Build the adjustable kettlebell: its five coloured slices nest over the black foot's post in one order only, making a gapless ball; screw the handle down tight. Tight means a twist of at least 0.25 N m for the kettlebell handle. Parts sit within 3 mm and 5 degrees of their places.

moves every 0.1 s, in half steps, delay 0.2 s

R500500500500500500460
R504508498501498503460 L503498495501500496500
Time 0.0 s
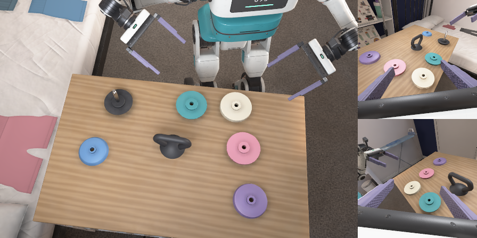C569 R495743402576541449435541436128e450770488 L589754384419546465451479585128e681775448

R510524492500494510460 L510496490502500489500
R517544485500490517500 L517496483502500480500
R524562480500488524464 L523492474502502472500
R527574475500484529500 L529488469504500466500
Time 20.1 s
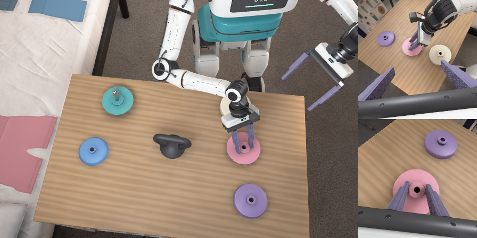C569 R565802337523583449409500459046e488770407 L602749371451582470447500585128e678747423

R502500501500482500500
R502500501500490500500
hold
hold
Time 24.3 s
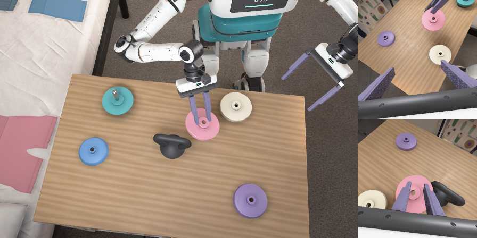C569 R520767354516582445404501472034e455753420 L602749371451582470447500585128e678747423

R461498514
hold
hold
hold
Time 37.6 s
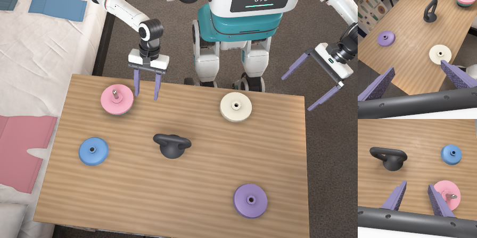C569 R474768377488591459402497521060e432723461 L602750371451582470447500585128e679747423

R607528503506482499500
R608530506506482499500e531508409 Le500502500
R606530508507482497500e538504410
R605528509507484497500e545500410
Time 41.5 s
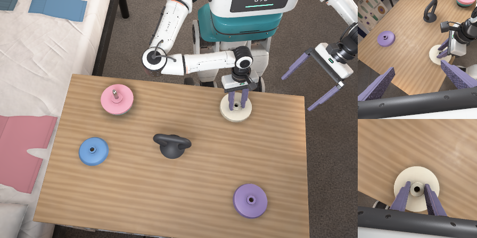C569 R560802382507596473402501478039e481738396 L602750371451582470447500585128e678747423

hold
R500502500499502502500
R500502500500506500490
hold
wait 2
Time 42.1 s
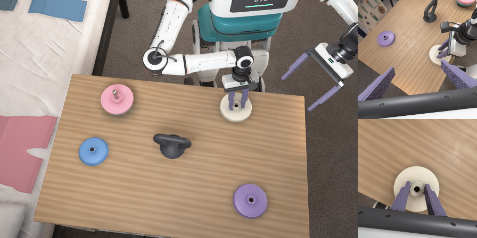C569 R560802382506596473402500480039e481738395 L602750371451582470447500585128e678747423

hold
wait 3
R500496500
R498490499
R492482497
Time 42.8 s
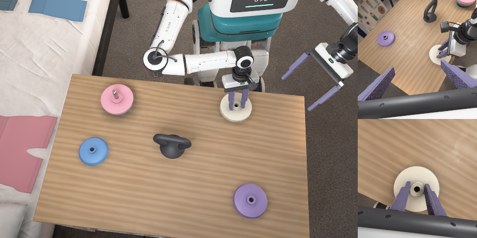C569 R560802382506596473402500481039e481738395 L602750371451582470447500585128e678747423

R485474494500502500500
R475466490497504501500
R465456491
R451458486498506499500
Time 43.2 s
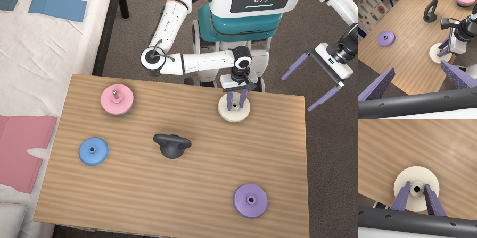C569 R557800381505596474402500482039e480738396 L602750371451582470447500585128e678747423

R441462486498508499500
R431468484499510502500
R425466485499512502500
R423466486500514500500e442478542
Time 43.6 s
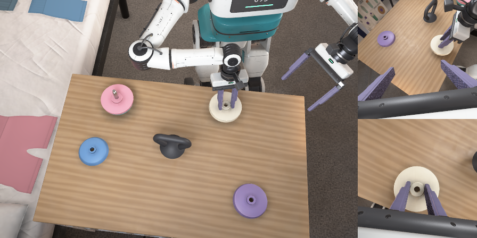C569 R546794378504596473401500486039e470734400 L602750371451582470447500585128e678747423

R423466488500514500500e441480547
R423466488499514502500e445480547
R422466490499514502500e448480551
R422468490500514500500e450484555
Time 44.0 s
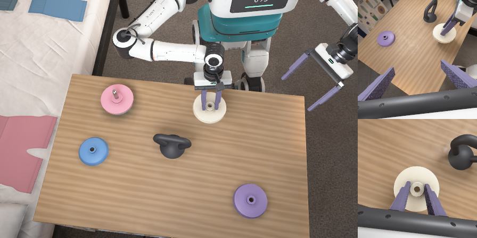C569 R529788375501596473400500496039e457730410 L602750371451582470447500585128e678747423

R422466490498514499500e457482555
R420468493499514502500e463488554
R421466494499514502500e465490554
R422466497499514502500e468488553
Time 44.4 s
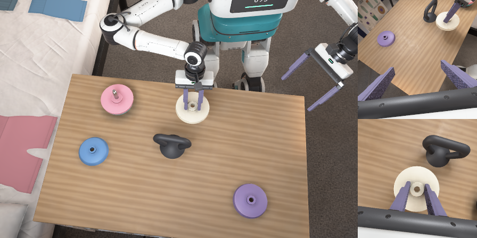C569 R512783373499596473400501507039e446727422 L602750371451582470447500585128e678747423

R422468500499514502500e471490556
R421468502499512502500e475492558
R422468504500512500500e477492557
R421466506500514500500
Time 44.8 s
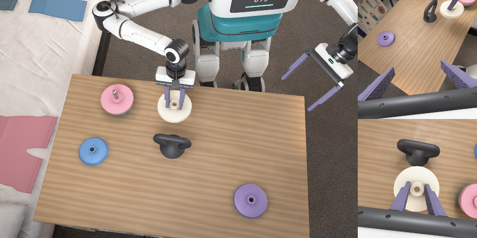C569 R494778372495596473401500517039e439725434 L601750371451582470447500585128e678747423

R421468509499514502500
R422470512499514502500
R421472516500514500500
R420476520500512500500
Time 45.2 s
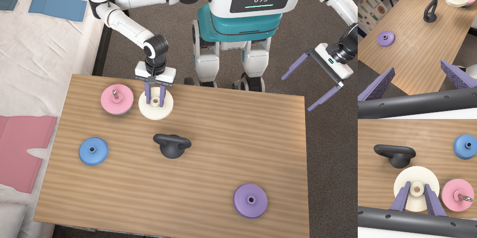C569 R477773373493596474403500526039e435724446 L601750371451582470447500585128e678747423

R423480524499512502500
R423486527499514502500
R425490531499514502500
R430492532500512500500
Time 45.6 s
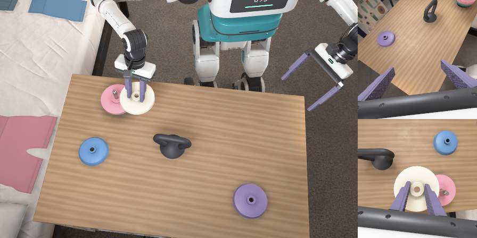C569 R459770378490596474406500535039e433724458 L601750371451582470447500585128e678747423

R434490530500510500500
R444490525499510502500
R456492521499508502500
R471492517500506500500
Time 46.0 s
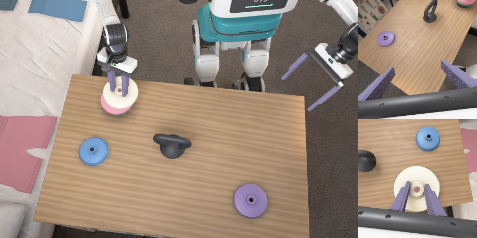C569 R443770384488596475410500543039e432723470 L601750371451582470447500585128e678747423

R482490512
R491488506e499506502
Re499508497
hold
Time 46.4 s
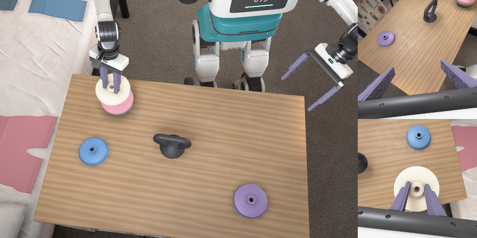C569 R437770387488596476411500547039e433723475 L601750371451582470447500585128e678747423

R503492502
R503492502
R505498503
R507506505
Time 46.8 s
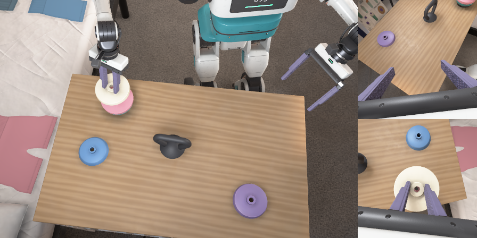C569 R437770387488596476411500546039e433724475 L601750371451582470447500585128e678747423

R504514505
R502518504
R501518503
R503518502
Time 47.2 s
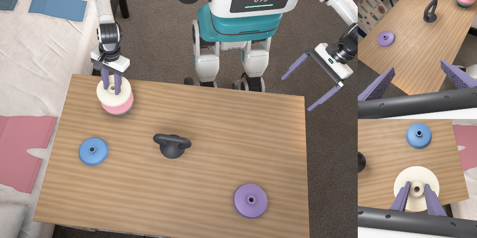C569 R437774387487596476411500546039e433724476 L601750371451582470447500585128e678747423

R503518502
R503520502
R503520502
R503518502
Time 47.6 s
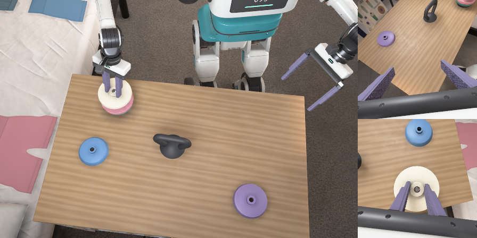C569 R438781387487596475412500547039e433723477 L601750371451582470447500585128e678747423

R502518501
R502518501
R503512502
R502514501500500500521
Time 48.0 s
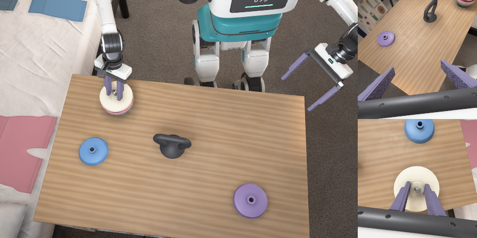C569 R438787387487596476411500546039e433723478 L601750371451582470447500585128e678747423

R502506501
hold
hold
hold
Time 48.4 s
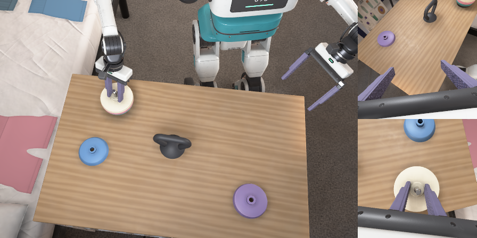C569 R438790387487596475411500546048e433722477 L602750371451582470447500585128e678747423

hold
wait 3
R500480500500500500500
R500456500497496501500e500510507
R505426496496494499500
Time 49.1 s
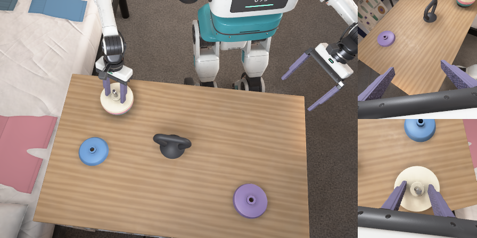C569 R438790387487596476411500546060e433722477 L602750371451582470447500585128e678747423

R509404494496492499500
R515394486494488501500
R524396480494488501500
R542410468494486501500
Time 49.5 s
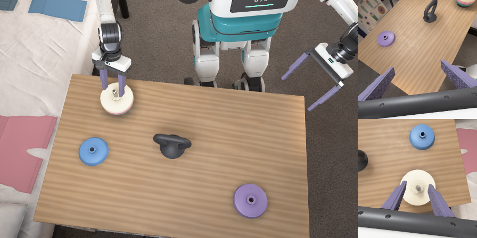C569 R439772386488595471409501542060e433724478 L602750371451582470447500585128e678747423

R558430455492486502494
R573466443492486502500
R583496436494488501500
R588514432493488500500
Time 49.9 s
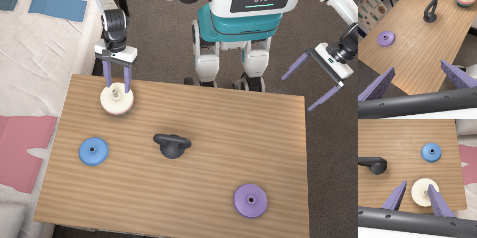C569 R449754378491593465405503532060e432723468 L602750371451582470447500585128e678747423

R588522432493488500500
R589526435493486500500
R590526433492486502500
R587528434492488502500e526502428
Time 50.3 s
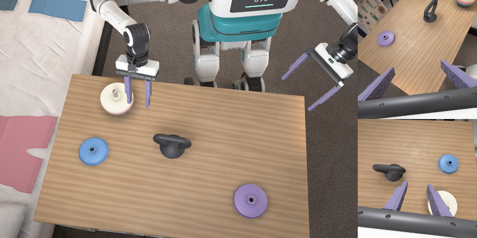C569 R468758363494592460403503523054e434723451 L602750371451582470447500585128e678747423

R587528434491488499500e529502430
R587528434491488499500e533506431
R587530434493488500500e537508428
R589530435492486502500
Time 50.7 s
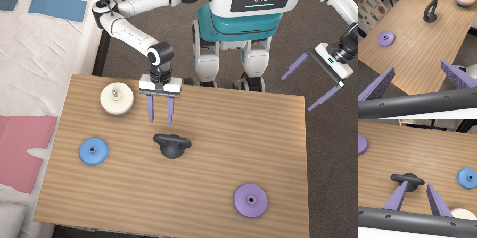C569 R487764349497589455401504513054e439724434 L602750371451582470447500585128e678747423

R588530436490486500500
R586530435491488499500
R584530434493488500500
R587532434492488502500
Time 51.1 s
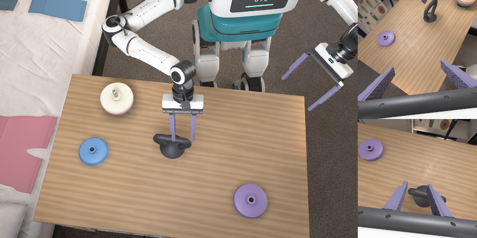C569 R507770335501587450400503503054e449726418 L602750371451582470447500585128e678747423

R587532434490488500500
R586530435490488500500
R584530434493486500500
R586530435493486500500
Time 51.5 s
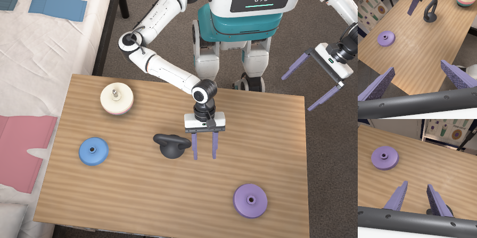C569 R526777320505584446400503494054e462730405 L602750371451582470447500585128e678747423

R586530435490488500500
R584530434490488500500
R584532434490488500500
R583530436490488500500
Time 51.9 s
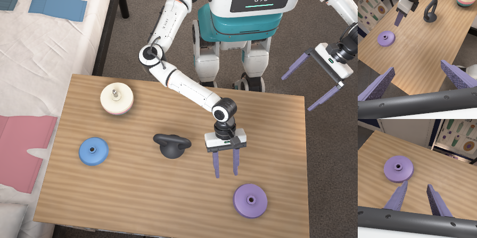C569 R545784306510581443401502485054e479734395 L602750371451582470447500585128e678747423

R578528440493488500500
R559520453493492500500
R539512468494494501500
R517504483
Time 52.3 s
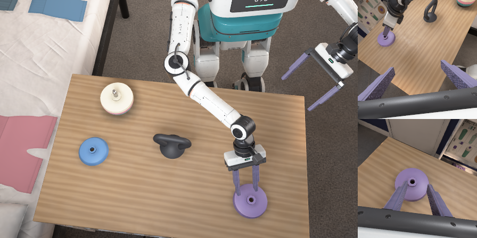C569 R563791293515579440403501476054e500737390 L602750371451582470447500585128e678747423

R503500492
R497500498498500499500
hold
R498502499
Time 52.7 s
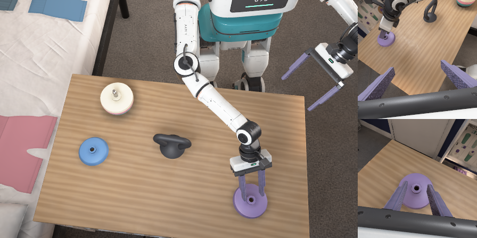C569 R566792290516578439403500474054e508737390 L602750371451582470447500585128e678747423

R501510496500498500500
R503520492500494500500
R505532486500490500500
R505540486500490500500
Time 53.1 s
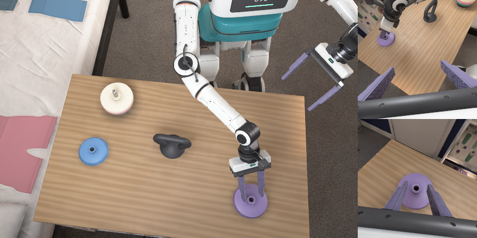C569 R566793290517577439404500473054e508738390 L602750371451582470447500585128e678747423

R504536488500494500500
R503524492
R501512496
hold
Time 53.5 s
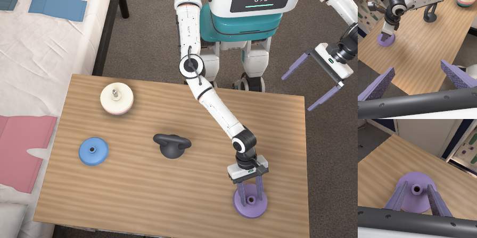C569 R567801287521578440405500467054e513741390 L602750371451582470447500585128e678747423

R500504500500500500476
hold
hold
hold
hold
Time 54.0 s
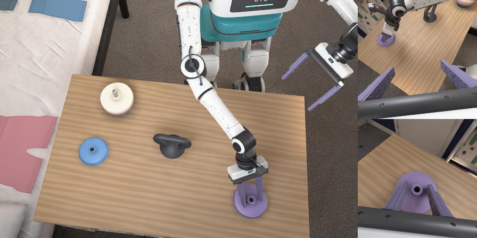C569 R567801287521577440406500467051e514741390 L602750371451582470447500585128e678747423

hold
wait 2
R500502500500494500500
R500502500500488500500
R501502498500484500500
